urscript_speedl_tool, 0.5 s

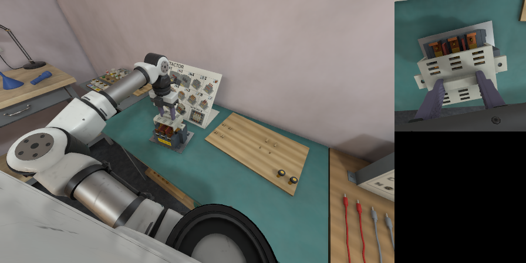R -137 396 471, 0 100 0, 90 0 -43, 49. Base. Head 20 47. Camera 552, 0 73 68, 100 0 0

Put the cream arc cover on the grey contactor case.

speedl(in_tool([-0.001, 0.000, 0.012, 0.00, 0.00, 0.00]), a=5)
rq_move(162)
set_base([0.000, 0.000, 0.000])
set_head([0.00, 0.00])
